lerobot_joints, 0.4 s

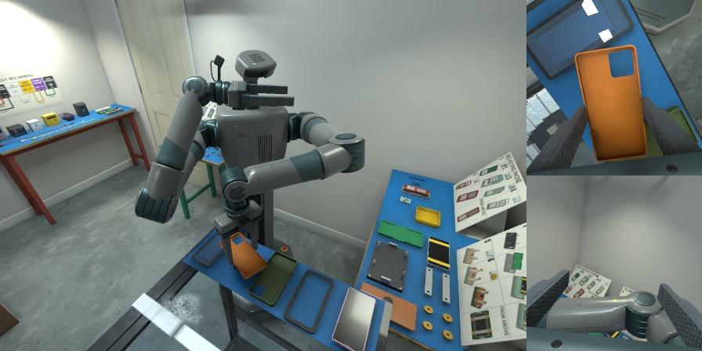R joints 84 14 -22 135 -99 72 36, 372 68 481, 12 99 -7, 99 -12 4, 128. L joints 102 2 -95 86 -78 86 -70, 569 -109 64, 0 1 -100, -45 89 1, 78. Torso joints 748. Base. Camera 1091 -116 688, -83 12 -55, 16 99 -2
{"right_j1.pos": 83.7, "right_j2.pos": 14.2, "right_j3.pos": -21.8, "right_j4.pos": 134.8, "right_j5.pos": -98.5, "right_j6.pos": 72.2, "right_j7.pos": 35.9, "right_grip.pos": 100, "left_j1.pos": 101.9, "left_j2.pos": 1.7, "left_j3.pos": -95.3, "left_j4.pos": 85.7, "left_j5.pos": -77.9, "left_j6.pos": 86.5, "left_j7.pos": -70.4, "left_grip.pos": 61, "t1.pos": 747.6, "forward.pos": 0.0, "left.pos": 0.0, "turn_left.pos": 0.0}

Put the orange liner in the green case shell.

{"right_j1.pos": 83.8, "right_j2.pos": 14.2, "right_j3.pos": -21.8, "right_j4.pos": 134.8, "right_j5.pos": -98.5, "right_j6.pos": 72.3, "right_j7.pos": 35.9, "right_grip.pos": 100, "left_j1.pos": 104.8, "left_j2.pos": 1.5, "left_j3.pos": -99.1, "left_j4.pos": 84.5, "left_j5.pos": -74.4, "left_j6.pos": 83.3, "left_j7.pos": -25.5, "left_grip.pos": 59, "t1.pos": 747.0, "forward.pos": -0.1, "left.pos": 0.0, "turn_left.pos": 0.0}
